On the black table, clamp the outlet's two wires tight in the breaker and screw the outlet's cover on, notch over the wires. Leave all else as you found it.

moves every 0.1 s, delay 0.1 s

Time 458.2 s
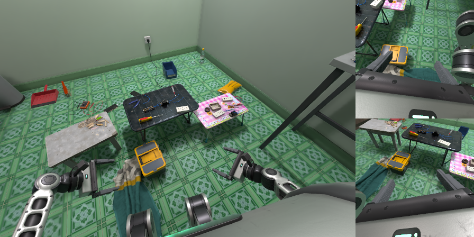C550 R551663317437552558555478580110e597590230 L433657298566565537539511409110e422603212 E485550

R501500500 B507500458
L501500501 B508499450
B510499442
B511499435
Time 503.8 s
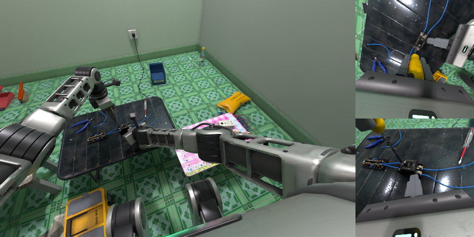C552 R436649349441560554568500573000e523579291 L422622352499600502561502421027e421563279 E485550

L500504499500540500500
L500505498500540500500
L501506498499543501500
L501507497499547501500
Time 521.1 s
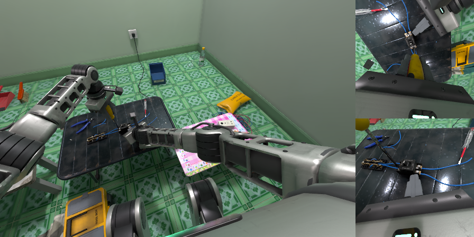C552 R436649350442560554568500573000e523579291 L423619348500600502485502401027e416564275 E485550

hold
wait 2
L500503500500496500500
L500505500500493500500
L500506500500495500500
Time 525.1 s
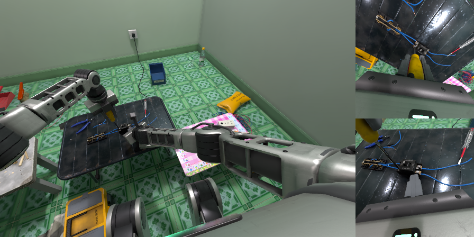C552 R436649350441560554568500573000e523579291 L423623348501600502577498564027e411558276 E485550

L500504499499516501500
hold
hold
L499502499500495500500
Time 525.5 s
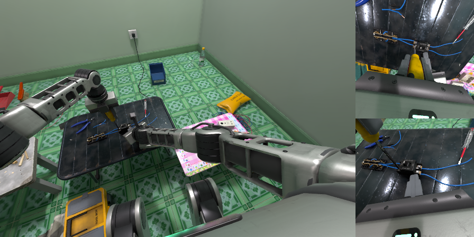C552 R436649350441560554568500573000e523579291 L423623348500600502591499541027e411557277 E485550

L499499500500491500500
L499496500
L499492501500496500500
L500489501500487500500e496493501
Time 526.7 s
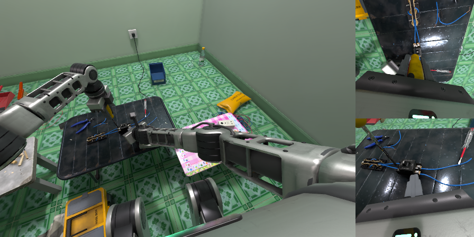C552 R436649350442560554568500573000e523579291 L423618348500600502496498600027e411558276 E485550

L500500500500444499500
L500500500500444499500
L500499500500444499500
L500500500500444499500
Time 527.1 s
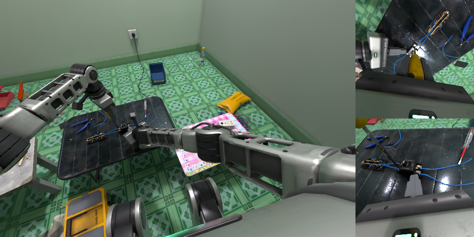C552 R436649350441560554568500573000e523579291 L423618348500600502415499553027e412559276 E485550

L500500501500444499500e503502501
L500500500500444499500
L500499500500444499500
L500500500500445499500
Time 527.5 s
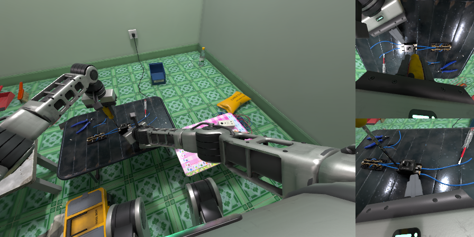C552 R436649350442560554568500573000e523579291 L423618348500600503404501471027e413561275 E485550

L500500500500444499500
L500500500500444499500
L500501500500444499500e504503500
L499501500500444499500
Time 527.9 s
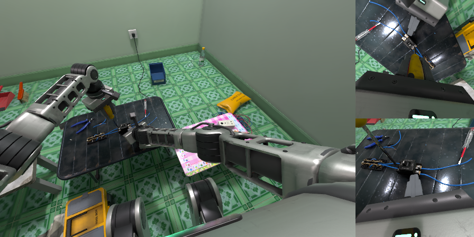C552 R436649350442560554568500573000e523579291 L423618348500600502460502409027e415564275 E485550

L499501500500446499500
L500501500500456500500
L500501500500469500500
L500501500500483500500
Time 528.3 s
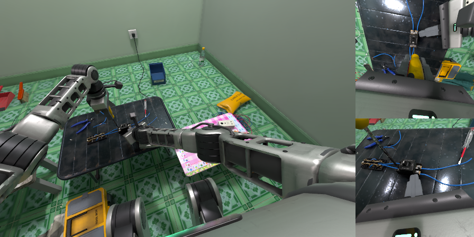C552 R436649350441560554568500573000e523579291 L423619348499600502536502407027e417565275 E485550

hold
hold
L500499500
hold
hold
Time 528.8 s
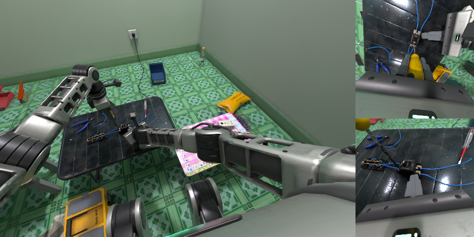C552 R436649350441560554568500573000e523579291 L423619348499600502549502413027e418566275 E485550

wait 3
L500503500500501500500
L500506500500502500500
L500506499
L500505499
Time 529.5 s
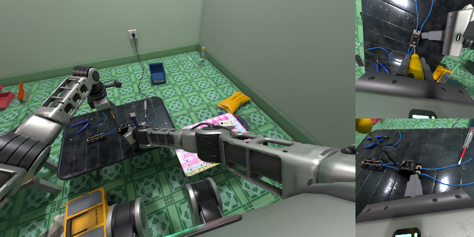C552 R436649350442560554568500573000e523579291 L423620348499600502548502412027e418566275 E485550

L500504500
hold
L500501500
L500501500
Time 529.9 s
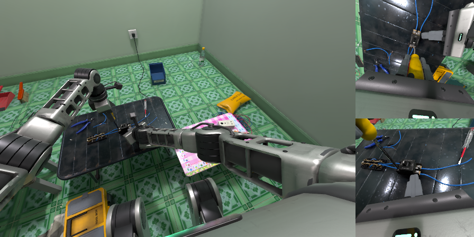C552 R436649350442560554568500573000e523579291 L423622348499600501548502412027e419567275 E485550

hold
L500501500
hold
hold
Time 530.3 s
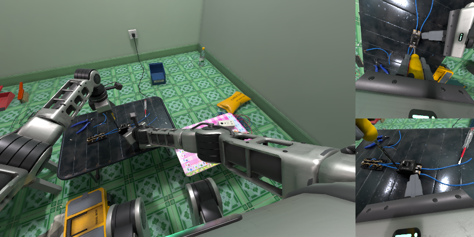C552 R436649350442560554568500573000e523579291 L423623348499600502548502412027e419567275 E485550

L500500499
hold
hold
L500502499500514500500
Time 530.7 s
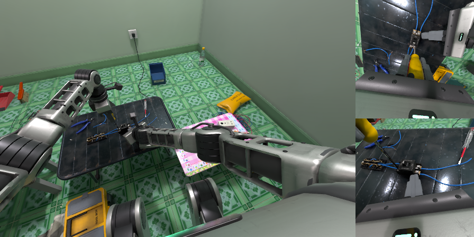C552 R436649350442560554568500573000e523579291 L423623348499600502548502412027e419567275 E485550

L500504499500529500500
L500504499500541501500
L501504499499549501500e494495500
L500504499499552500500
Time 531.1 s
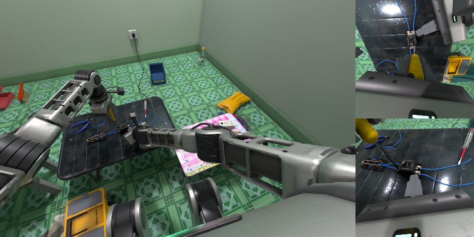C552 R436649350441560554568500573000e523579291 L423623348499600502501502400027e417567275 E485550

L500504499499553500500
L501504499499554501500
L501504499499554501500
L500504498499554500500
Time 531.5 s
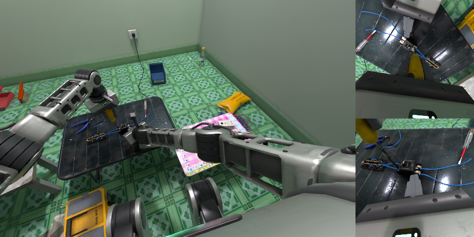C552 R436649350441560554568500573000e523579291 L423623348499600502436501424027e415564275 E485550

L500504498499553500500
L500504498499553501500
L500504498498554501500
L500504498498554501500e498493503
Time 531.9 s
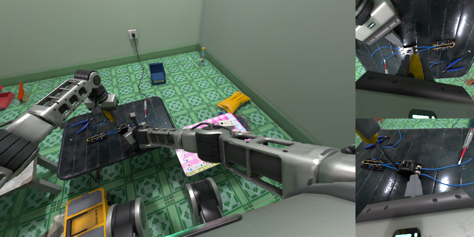C552 R436649350441560554568500573000e523579291 L423623348499600503400499505027e414563275 E485550

L500504498498554501500
L500504498498553501500
L500504498499553501500
L499504498499554501500
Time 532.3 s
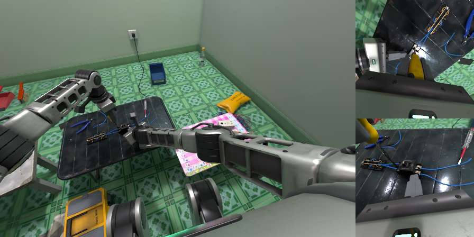C552 R436649350441560554568500573000e523579291 L423623348499600502428498569027e413560276 E485550

L499504498498554501500
L499504498498553501500
L499504498499553501500
L499504498499554501500
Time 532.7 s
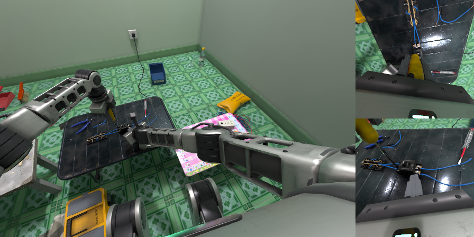C552 R436649350441560554568500573000e523579291 L423623348499600502511498599027e412559276 E485550

L499504498499552501500e497495501
L499504498499541501500
L499504499499528501500
L499504499499515501500
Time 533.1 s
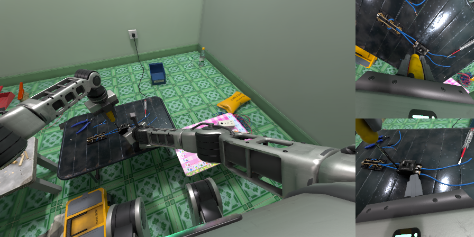C552 R436649350441560554568500573000e523579291 L423623348499600502571499570027e411557276 E485550

hold
hold
hold
L499501499500495500500
